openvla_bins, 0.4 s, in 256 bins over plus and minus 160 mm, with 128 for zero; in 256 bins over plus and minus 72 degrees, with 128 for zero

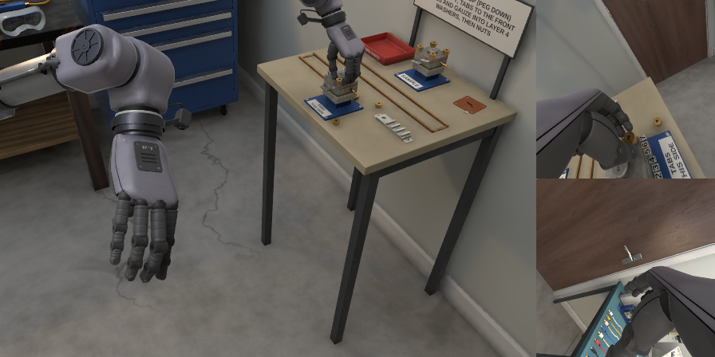R -172 84 660, -38 87 31, 56 49 -67, 96, tips 15 -12 123, 26 105 124, 5 106 125, -16 106 122, -40 102 103. L 191 -268 1354, -4 75 66, -66 -52 54, 20, tips 15 -29 125, 22 -64 125, 5 -64 125, -11 -40 65, -27 -38 59. Base. Camera 797, 3 -75 -66

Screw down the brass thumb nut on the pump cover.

128 128 128 128 128 128 255 128 128 128 128 128 128 128 128 128 128 128 128 128 128 128 128 129 127 129 87 91 52 128 128 128 128 128 128 128 128 128 128 128 128 128 128 128 128 128 128
